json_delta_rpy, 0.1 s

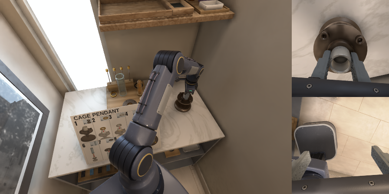R 313 -319 1111, 0 0 -100, 0 -100 0, 110. L 587 386 846, 0 0 -100, 70 72 0, 35. Base. Head 54 50. Camera 19 63 1541, 38 52 -77, 81 -59 0

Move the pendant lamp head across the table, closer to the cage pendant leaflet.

{"left": {"position": {"x": -8.9, "y": -4.0, "z": 9.4}, "grip": 0.24}}
